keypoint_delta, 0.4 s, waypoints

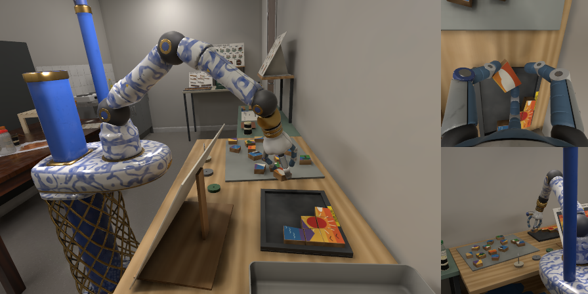R 196 356 706, 32 93 20, 82 -16 -55, 50, tips 0 -35 147, 25 14 145, -30 19 147. Base. Camera 448, -2 35 94, 100 6 0

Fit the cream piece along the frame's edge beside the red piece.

R559507438539498470485502456t500505499i501501500m504494499 B500500500
